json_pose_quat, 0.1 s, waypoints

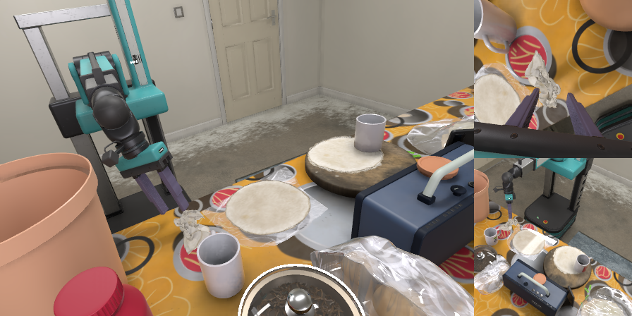R 739 46 809, 22 22 -95, -68 -66 -31, 59. Camera 1330 -21 1246, -79 35 -50, 47 87 -12
{"arm": {"position": [0.739, 0.046, 0.809], "rotation": [0.145, -0.910, 0.383, -0.061], "gripper": 0.059}}

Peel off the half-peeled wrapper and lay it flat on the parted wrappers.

{"arm": {"position": [0.746, 0.053, 0.811], "rotation": [0.103, -0.915, 0.388, -0.044], "gripper": 0.060}}
